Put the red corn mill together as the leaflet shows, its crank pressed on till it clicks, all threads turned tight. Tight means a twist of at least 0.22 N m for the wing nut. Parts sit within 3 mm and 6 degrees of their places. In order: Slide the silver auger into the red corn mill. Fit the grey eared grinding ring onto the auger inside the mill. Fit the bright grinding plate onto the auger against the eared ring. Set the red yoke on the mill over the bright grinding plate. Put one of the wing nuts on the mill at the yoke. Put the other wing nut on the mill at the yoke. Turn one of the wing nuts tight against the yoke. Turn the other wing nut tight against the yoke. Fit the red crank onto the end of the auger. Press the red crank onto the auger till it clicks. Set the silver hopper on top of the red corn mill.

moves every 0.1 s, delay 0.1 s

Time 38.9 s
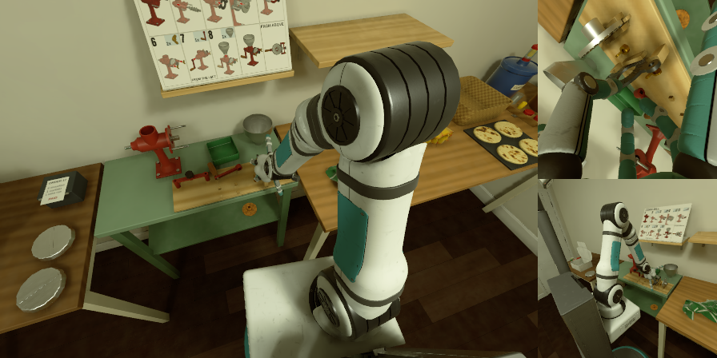C554 R498672388481577561405500470032t500476647i612464630m514519647r486520646l387464629e531537300 E491554

R498515511
R497515511500500499500
R498512510
R499508506500500500500
R500504502
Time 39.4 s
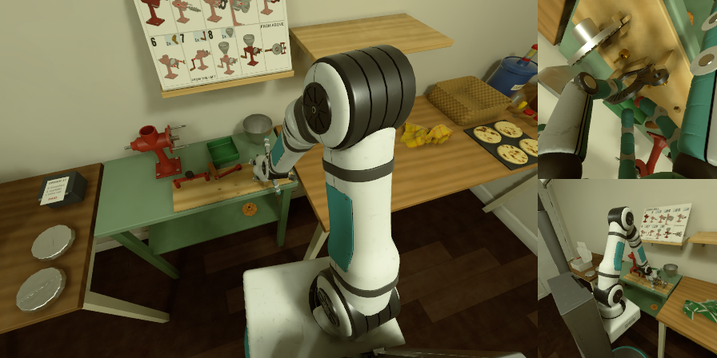C554 R496679394481577561405501470032t500476647i612464630m514519647r486520646l387464629e527542309 E491554

hold
hold
Rt500502500i501500499m498498500r501499500
Rt500505500m496496500r502496500
Rt500505500
Rt500505500m497495500r503496500
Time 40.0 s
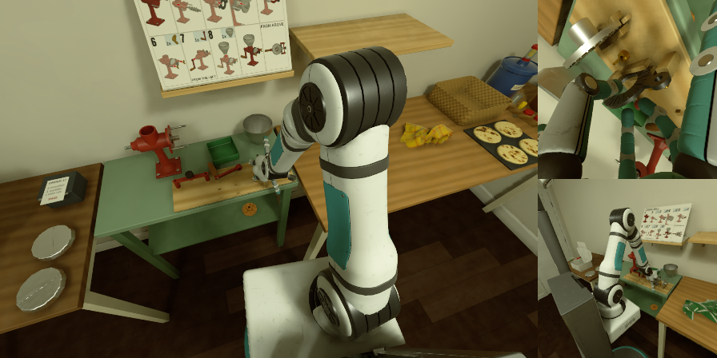C554 R496681395481577561405501470029t500478647i611464631m513518647r487519647l387464629e527543311 E491554

Rt500505500m497495500r503496500
Rt500505500m497495500r503496500
Rt500505500m496495500r503496500
Rt500505500m496495500r503496500
Rt500505500m496495499r503496500
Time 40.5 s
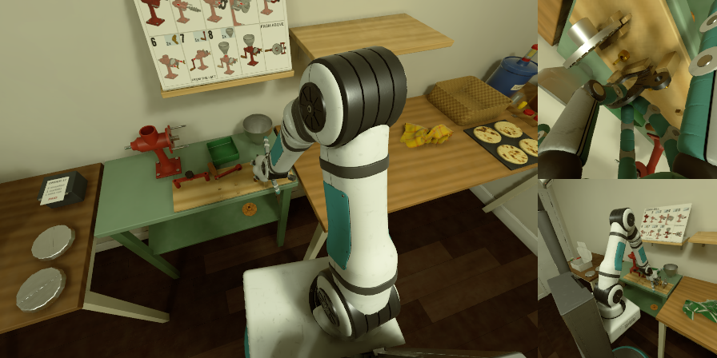C554 R496681395481577561405501470014t500486647i611464631m508511647r490513647l387464629e527543311 E491554

Rt500506500m496494500r503495500
Rt500501500m496495502r504495500
Rt500500499m499499499r504495499
Rr505494501
Rt500516491i501500499m490487490r508490492l502501502
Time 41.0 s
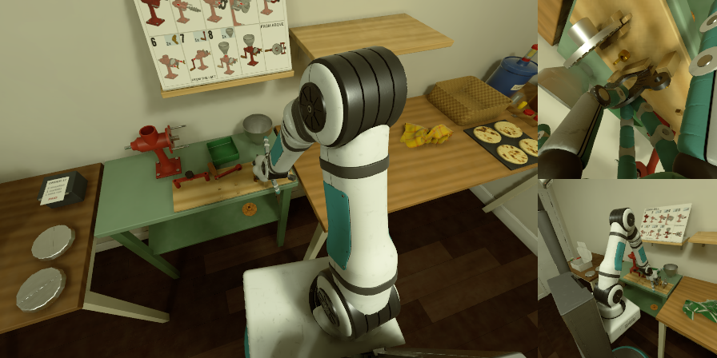C554 R496681395481577561405501470006t500488648i611464631m506508651r493508648l387464629e527543311 E491554

Rt500528482i498501502m483478483r514482483l504501504
Rt500535473i495501504m478472475r519476472l506502505
R501497500t500533474i493502505m479472474r519476474l506502505
R501490500i493502505l506502505
R501481500i494502505m479471473r518476476l506502505
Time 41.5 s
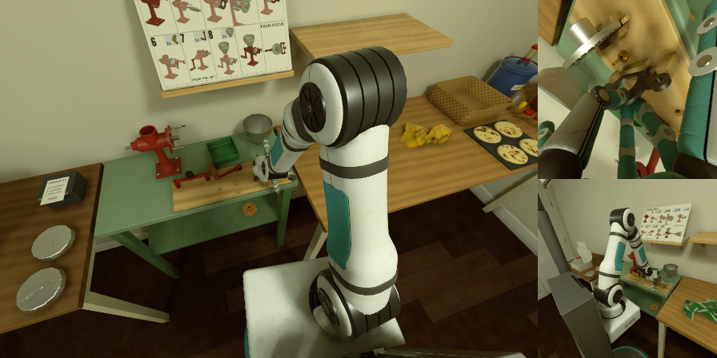C554 R496681395481577561405501470001t500492647i606466635m505507649r494507647l393465634e527543311 E491554

R497473501499500501500t500531475i494502504l506502504
R492471502497499501500i494502504l506502504
R490479503497498501500r518476477l507502504
R490490504497499501500i496501502l507502504
R490494505498499501500i496501502m479471472r518477477l507502504
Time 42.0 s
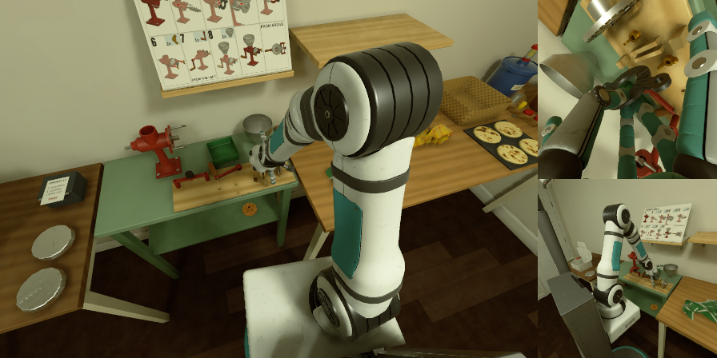C554 R492669396480579558405498469001t500492647i597468641m505507649r494507647l401468640e530539303 E491554

R489494503498498502500i496501502l507502504
R489493503497498502500i496501502
R490494503497499502500
R490494504498499501500i497501501m479470471r517477478l502501501
R485493505497499501500
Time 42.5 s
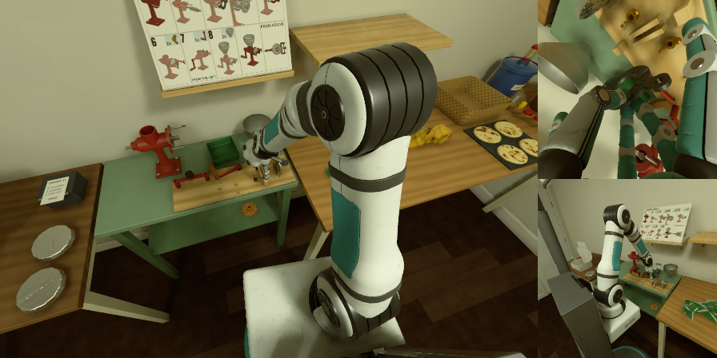C554 R486667398476582553406494467001t500492647i592470644m505507649r494507647l410471645e529539304 E491554

R471488510494498502500i498501501
R459485514492498502500
R454484516493498501500
R453484515496499499500
R453483514500501497500t499531475m478470470r517478479
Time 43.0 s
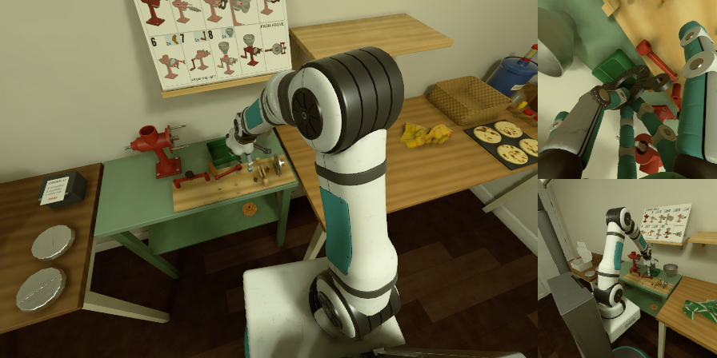C554 R468662404473586542407488465001t500492647i589471645m505507649r494507647l411471645e523543308 E491554

R454484513504503497500
R455486513507504498500
R456488512509504499500
R460491509509503500500
R465493507508502501500t499531475m478469469
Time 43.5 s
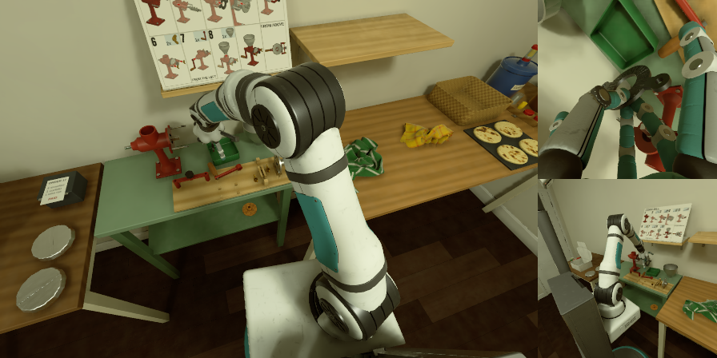C554 R443654412480584550405496469001t500492646i589471645m505507649r494507647l411471645e510550312 E491554

R471495506507501501500
R477498504507500500500
R482499502505500500500
R487499501503500501500t499531475m477469468r516479480
R495499500502500501500
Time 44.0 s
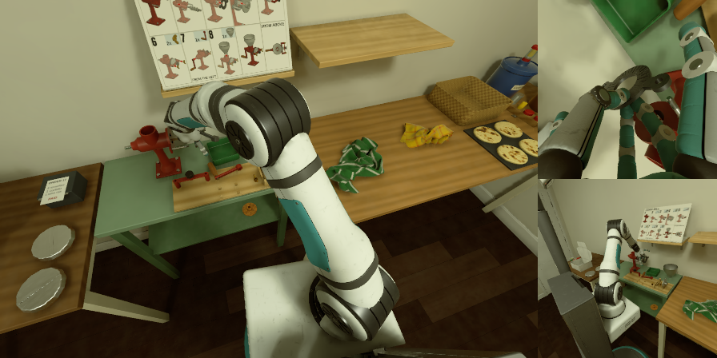C554 R427653416481578560404500470001t500492646i589471645m505507649r494507647l411471645e502555313 E491554

hold
Rt499531475m477468467
Rt499531475
R500498499t499531476
R498498497500498501500t499531476r517479481
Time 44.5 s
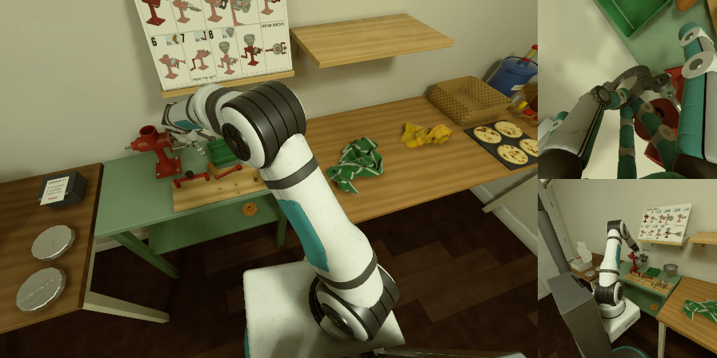C554 R425653416481577561404499470001t500492646i589471645m504507649r494507647l411471645e501556314 E491554

R497498496500497502500t499531476
R497498496500496502500t499531475m477468466r516479481
R496498496499497502500t498530476
R497498497t498530476
R496498497t498530475
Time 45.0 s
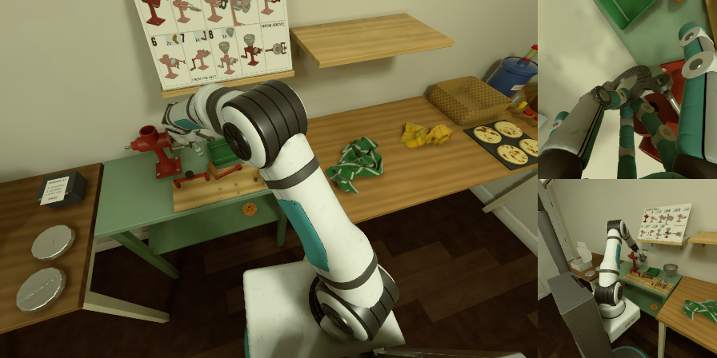C554 R422653415475577559406496466001t500492647i589471645m504507649r493507648l411471645e501556313 E491554

R496498497500499500500t498530475r516480481
R497498497t498530475m477467465
R497498498t498530476
R496498497t498530476r516480482
R493498496t498530476
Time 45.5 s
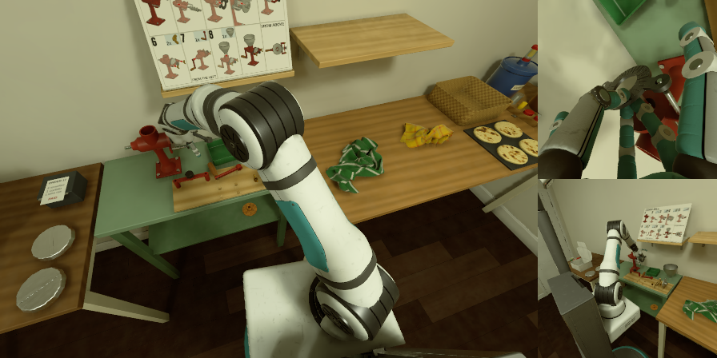C554 R420653414475577559406496465001t500492646i589471645m504507649r494507648l411471645e500556313 E491554

R491499496t498530476m476467464
R490499496t498530476
R490498496t498530476
R491497496t498530476
R493498496t498530476
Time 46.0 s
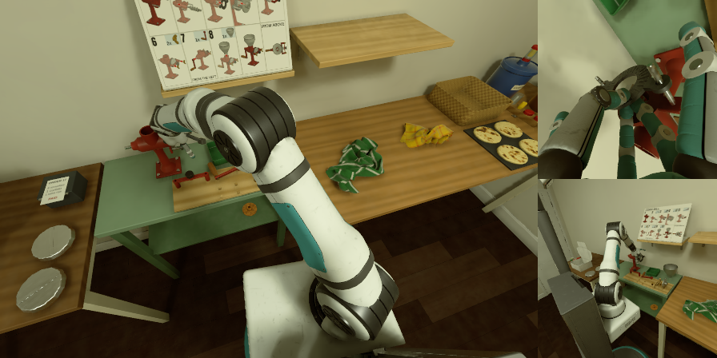C554 R414653412475577559406496465001t500492646i589471645m504507649r493507648l411471645e497558313 E491554

Rt498530476m476466463r516481482
Rt497530477
Rt497530477r516481483
Rt497530477
Rt498521486m483475478r511487490
R502499499t500505497m496494496r503497498
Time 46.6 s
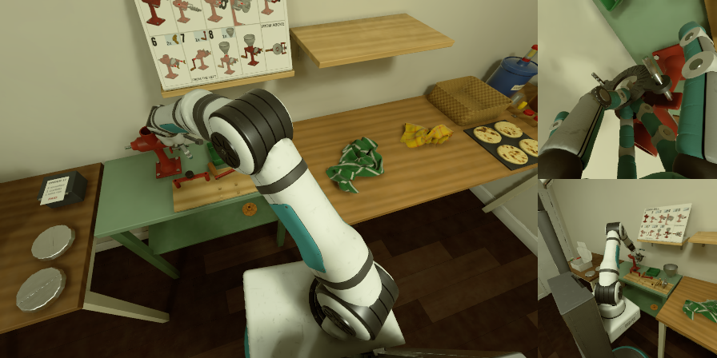C554 R413653411475577559406496465001t500492647i589471645m504507649r493507648l411471645e496559313 E491554

Rt500499500m500501499r500501500
R503498500m500501499
R503497499t500500499m500500498r500500499
R504491494t500500499m500500499r500500499
R507486490501500501500t500497499m501502499r498502499
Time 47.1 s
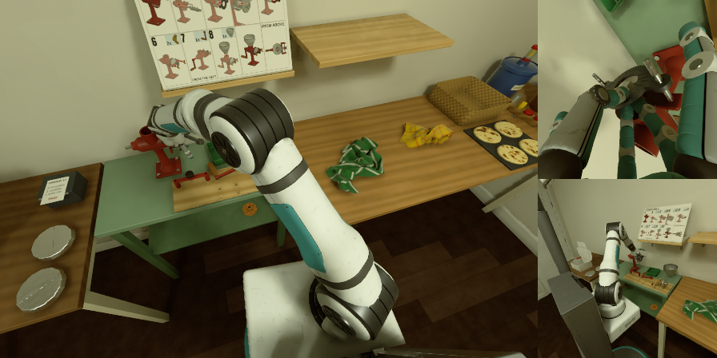C554 R413653411475577559406496465007t500489647i589471645m506510649r492509648l411471645e497559313 E491554

R513484490503500504500t500493499i510497495m504505499r497505499l490497495
R517488495505499507500t500490500i513496492m506507499r496507499l485495491
R520496503504496512500t500489500i516495489m507509499r495509499l485495491
R519504509501493515500t500489501i515495489m507509500r494509500l489496492
R517509512499492515500t500489500i511496491m507510500r494510500l491497492
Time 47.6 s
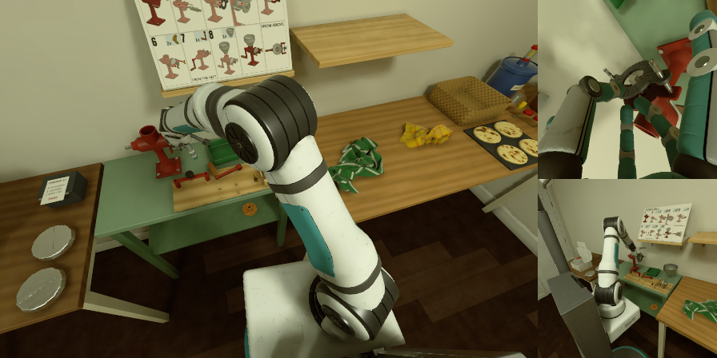C554 R420647410465570562408488462022t500480646i600467639m511515647r488515646l398467638e504551309 E491554

R514510514498492515500t500489500i507498494m507510500r493510500l495498496
R510512515496491515500t500489500i503499497m507510500r493510500l493498494
R506513515494490515500t500488500m507510500r493510500
R502513515492490511500t500493500l497499497
R500512514491490508500t500496500
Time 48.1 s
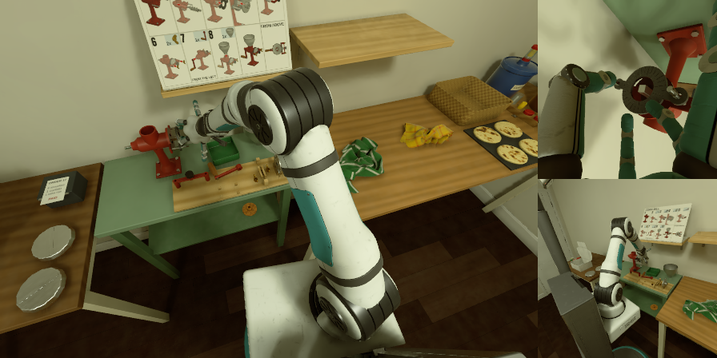C554 R424654417437560550423461450056t500463647i612464630m521529647r479529646l388464631e510554319 E491554

R498512512490491504500l499499499
R498512510489491501500l498499498
R497511508491492499500
R497511505493493498500
R497508501495494498500
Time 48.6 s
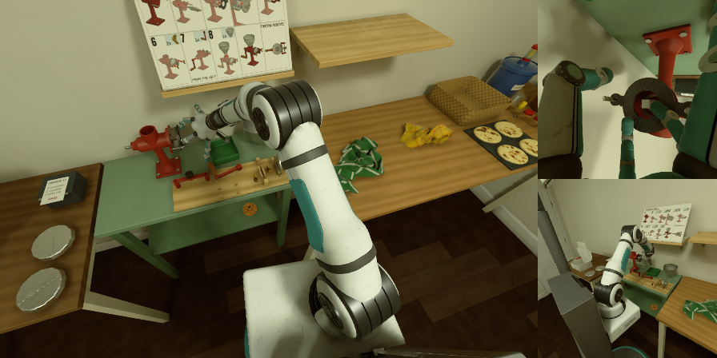C554 R423661423427563527435446447066t500459647i612464629m524533647r476533646l388463630e510566331 E491554

R498506499496496498500
R497502498497498499500
R494500497
R493499497
R493499497
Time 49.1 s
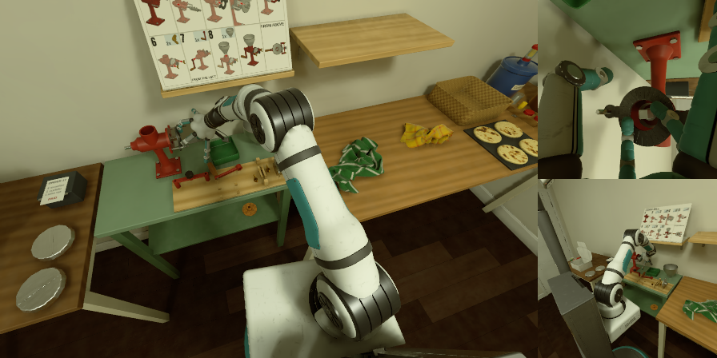C554 R420665423427567517437444446066t500459647i612464629m524533647r476533646l387463629e508571335 E491554

R493498496
R493498496m501500500
R493498496
R493499497
R493499497
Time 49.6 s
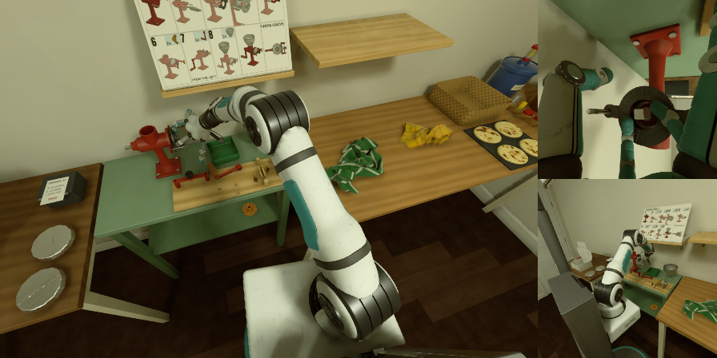C554 R415665421427566517437444446065t500459647i612464629m524533647r476533646l387463629e506572334 E491554

R494499497m500501500
R496499497
hold
Rm500503501r499503501
Rm500504501
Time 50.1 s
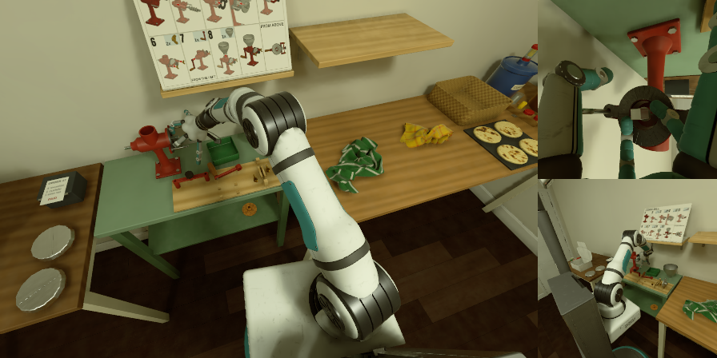C554 R413665421427566517437444446063t500459647i612464629m524531646r476531646l387463629e505573334 E491554

R500499499t500501500m499502501r500502501
R507497500t500505500m497499501r503499501
R518494501t500508500m495495501r505496501
R531493504502500499500t500510500m494492500r506492500
R540494506504499499500t500505500m497495500r503495500
R547498506508497499500t500505500m497496500r503495500
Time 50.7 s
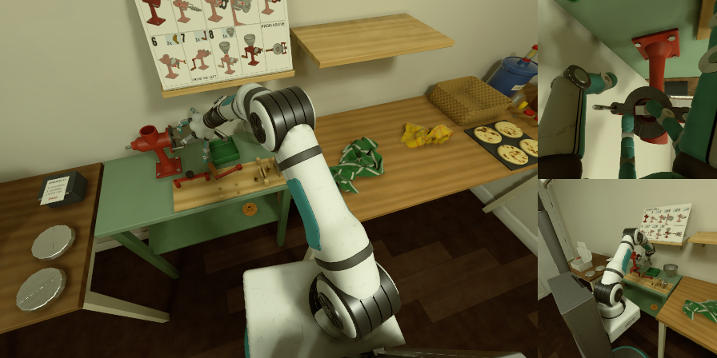C554 R422663422428567518436446445049t500468647i612464629m519526647r481527647l387463629e509569333 E491554

R551502507512496499500t500505498i499500501m497495498r503496498l501500501
R550504507515494498500t500501500i501500500m499499500r501499500l501500500
R547503506516493496500t500500501r501499500
R544501504516491496500t500499501m500501501r500500501l499500499
R542499503516490496500l496499496
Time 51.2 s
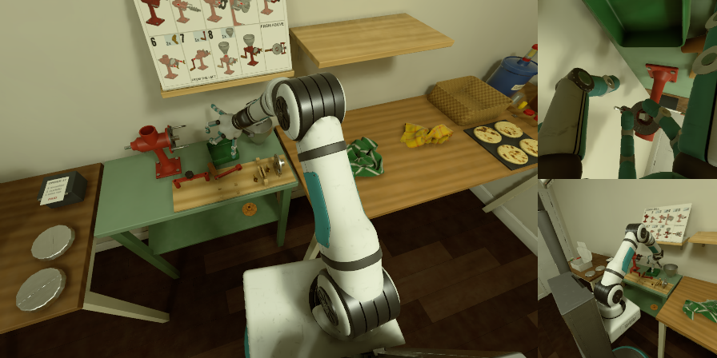C554 R448664426428564527441465427042t500471647i613464629m517523647r483524646l391464632e520563333 E491554

R541497501515490496500l496499496
R540496499515489496500l496499496
R540494497514488497500
R541493495514487498500
R542493492513487498500
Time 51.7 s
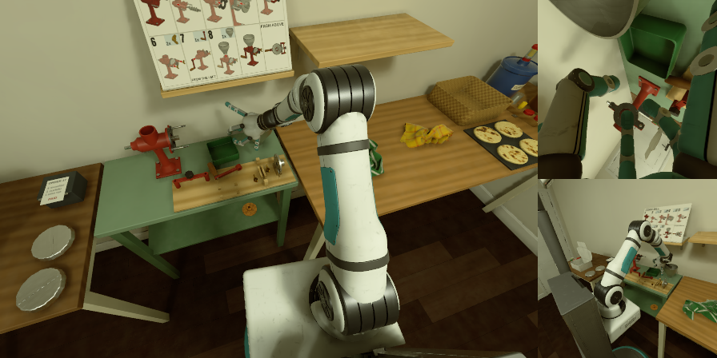C554 R470663427426560529458492410042t500471647i612464631m517524647r483523647l389464631e531559332 E491554

R542492490513487498500
R542493488512486498500
R543495486511485498500
R544497484511484499500
R544500483510484499500
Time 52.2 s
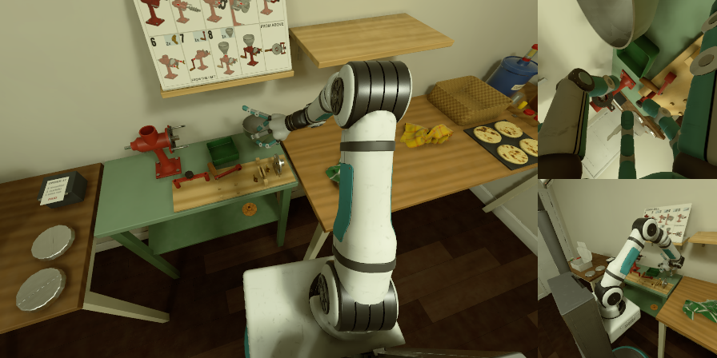C554 R493660420420556522483515403042t500471647i612464631m517524647r483523647l389464631e542556331 E491554

R542505482509484499500
R540510482509484499500
R536516484509484499500
R532522485509483499500
R526526488509484499500
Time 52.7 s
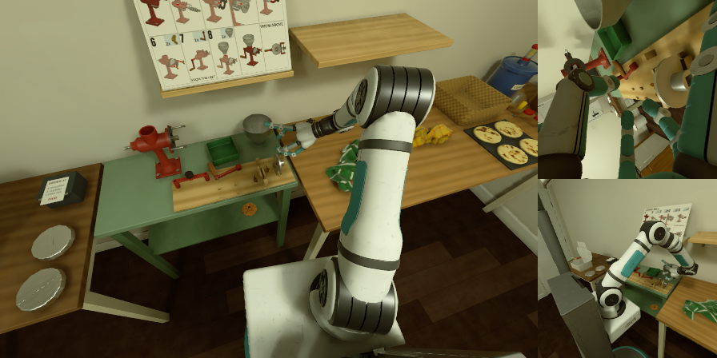C554 R514665411417555508513533407042t500471647i612464631m517524647r483523647l389464631e554559333 E491554

R520527492508486499500
R513526496507489499500
R508524498507490499500
R505520499506492499500
R503516500505494499500
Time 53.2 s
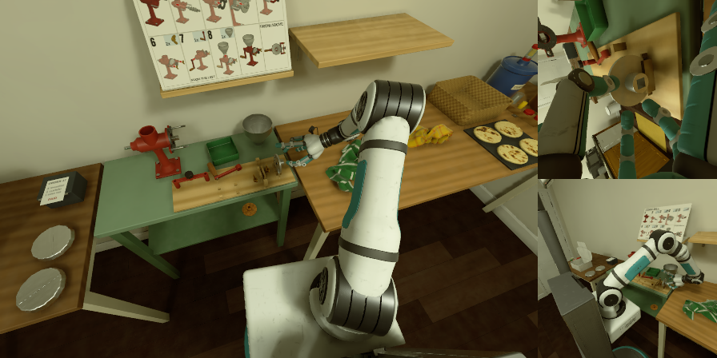C554 R523680408417556496535546418042t500471647i612464631m517524647r483523647l389464631e559570341 E491554

R502509499
R501503499501499500500
R500499499
hold
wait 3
R499499499
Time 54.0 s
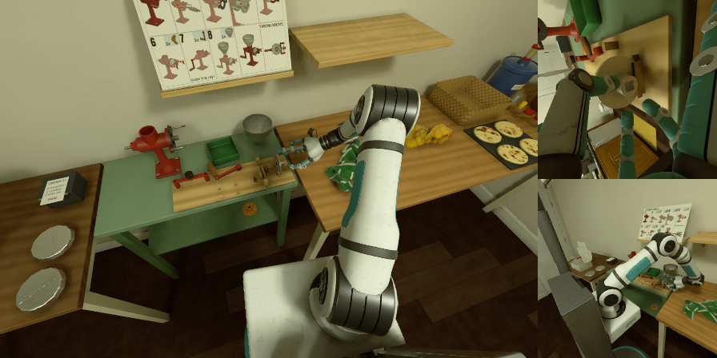C554 R524684408418556494539549422042t500471647i612464631m517524647r483523647l389464631e560574343 E491554

hold
hold
hold
R495503499
R490506499
R488508499
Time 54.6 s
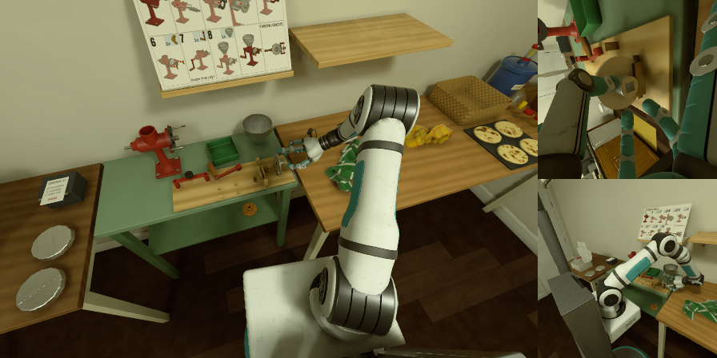C554 R522684408418556494539549422042t500471647i612464631m517524647r483523647l389464631e559574344 E491554

R488508499
R491506498
R494503498500500499500
R497501499
R498501499499500500500i502500498
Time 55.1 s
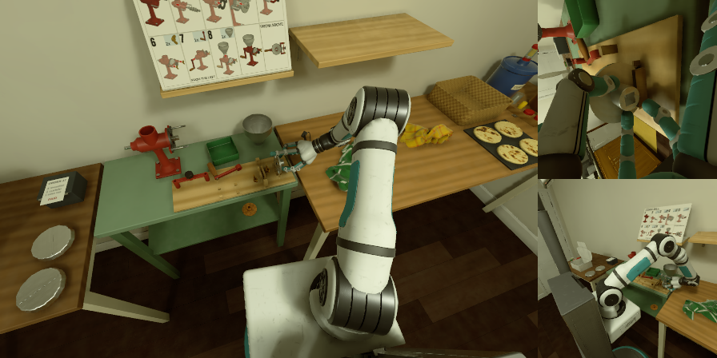C554 R517688408418557495539549422042t500471647i612463630m517524647r483523647l389464631e557575345 E491554

hold
R500500499i504500496
hold
hold
hold
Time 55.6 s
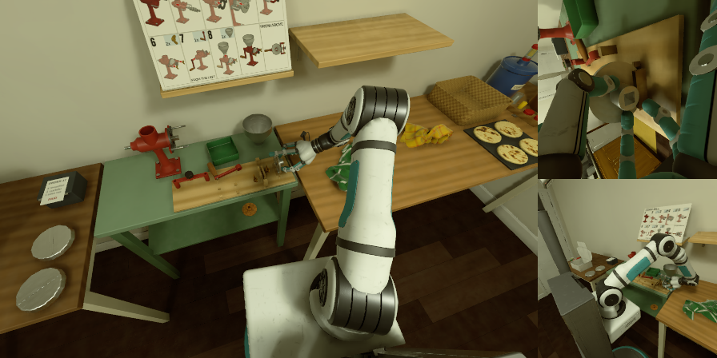C554 R517688408418557495539548422042t500471647i612463630m517524647r483523647l389464631e557575345 E491554

Ri504501496
Rt500502500i501501499m499498500r501498500l498499498
Rt500505500m497495500r503496500
Rt500505500r503496500
Rt500503500i501500499m496495500r503495500
Rt500499500m496495500r503495500
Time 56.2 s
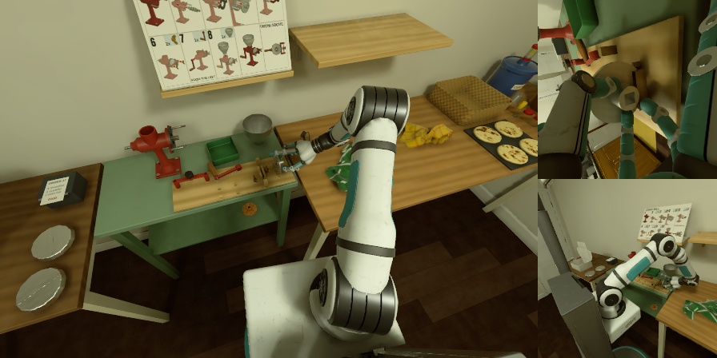C554 R517688408418557495539548422035t500475647i611463630m515520647r485521647l389464630e557575345 E491554

Rm496495500r503495500
Rm499499499r504495500
Rr504495500
Rt500502499m499499499r501499499
Rt500514493i501501500m492489494r507491493l501500500
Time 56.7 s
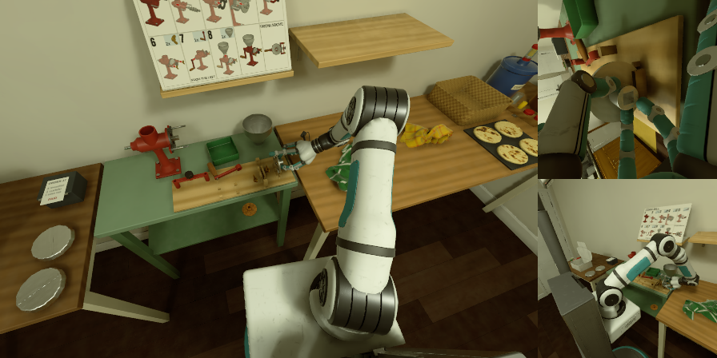C554 R517688408418557495539548422028t500473647i611462631m512517647r489515648l388464630e557575345 E491554

Rt500526485i498502502m486480487r513482486l503501503
Rt500533478i495503505m482475480r517476480l506502505
R500498499t500531479i494504506m482475480r516476480l506502505
R500492499t500530480i495504505l506502505
R499484499i493504506l506502505
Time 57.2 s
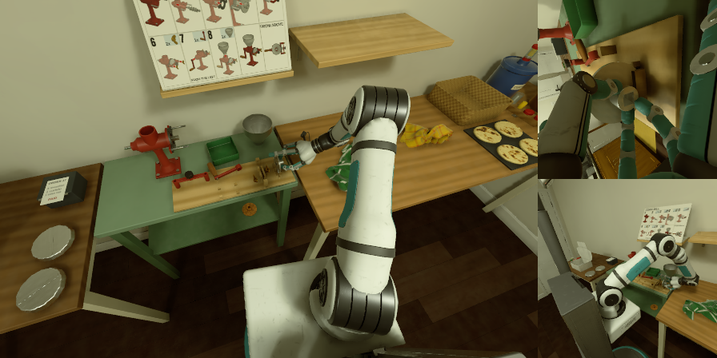C554 R517688408419558495539548422023t500477645i609463632m510515646r491514646l394465635e557575345 E491554

R495474499i494503505
R489468498500499502500
R475472495500498502500
R460479493500498502500
R451486492500497502500i499500500m483475480r515475480
